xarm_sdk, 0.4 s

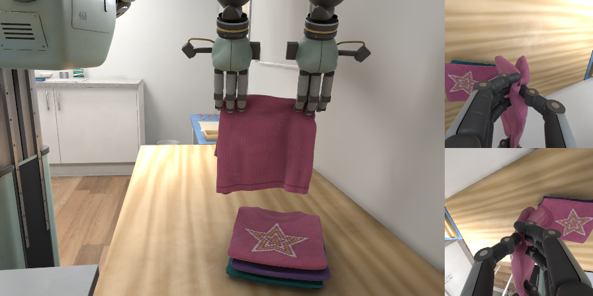R 608 -51 297, 0 35 -94, 0 -94 -35, 1, tips 0 -5 143, 23 1 144, 0 14 147, -23 6 144. L 445 -50 295, 0 35 -94, 0 94 35, 4, tips 0 7 143, 23 -6 144, 0 -15 147, -23 -8 145. Base. Camera 473 -783 398, -6 96 -27, 100 7 3
right.set_servo_cartesian([607.6, -51.4, 296.6, -159.6, -0.2, -0.1])
right.set_gripper_position(9)
right.move_thumb(0.0, -5.0, 142.6)
right.move_index(23.0, 1.3, 143.5)
right.move_middle(0.0, 14.1, 147.4)
right.move_ring(-23.0, 5.9, 144.0)
left.set_servo_cartesian([445.0, -50.2, 294.9, 159.5, -0.1, -179.8])
left.set_gripper_position(30)
left.move_thumb(0.0, 7.5, 143.0)
left.move_index(23.0, -6.0, 144.4)
left.move_middle(0.0, -14.6, 146.7)
left.move_ring(-23.0, -8.2, 145.2)
base.move(0.0, 0.0, 0.0)

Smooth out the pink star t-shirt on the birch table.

right.set_servo_cartesian([607.5, -51.4, 296.7, -159.5, -0.2, -0.1])
right.set_gripper_position(4)
right.move_thumb(0.0, 4.8, 137.4)
right.move_index(23.0, 1.2, 143.5)
right.move_middle(0.0, 2.2, 142.9)
right.move_ring(-23.0, 4.3, 144.0)
left.set_servo_cartesian([444.8, -50.3, 295.0, 159.4, -0.2, -179.8])
left.set_gripper_position(0)
left.move_thumb(0.0, -4.1, 137.1)
left.move_index(23.0, -4.3, 143.7)
left.move_middle(0.0, -4.6, 143.5)
left.move_ring(-23.0, -4.4, 144.0)
base.move(0.0, -0.1, 0.0)
